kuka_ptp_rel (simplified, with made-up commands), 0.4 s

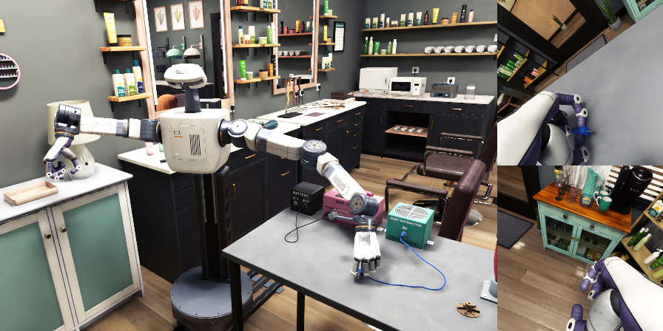R joints 109 53 -89 100 82 -78 82, 600 -219 302, 1 40 -92, 89 -42 -17, 12, tips 18 28 106, 18 67 108, 6 43 74, -10 40 66, -21 39 59. L joints 51 76 -67 45 119 -41 -56, 504 746 -1, 2 16 -99, -100 8 0, 0, tips 16 -36 105, 27 -55 106, 7 -44 70, -10 -40 62, -21 -39 56. Torso joints 661. Camera 1487 656 693, -91 -26 -32, -26 97 -3

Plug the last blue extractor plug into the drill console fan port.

R: GRIP(12.5)
L: PTP_REL {A1 -5.36, A2 9.84, A3 0.59, A4 17.35, A5 5.49, A6 1.60, A7 -4.48}
L: SET_thumb({thumb_x 0.0, thumb_y 6.3, thumb_z 3.4})
L: SET_index({index_x -1.4, index_y -4.3, index_z 3.3})
L: SET_middle({middle_x 0.0, middle_y 0.0, middle_z -2.7})
L: SET_ring({ring_x 0.1, ring_y 0.0, ring_z -2.3})
L: SET_little({little_x -0.3, little_y 0.2, little_z -2.4})
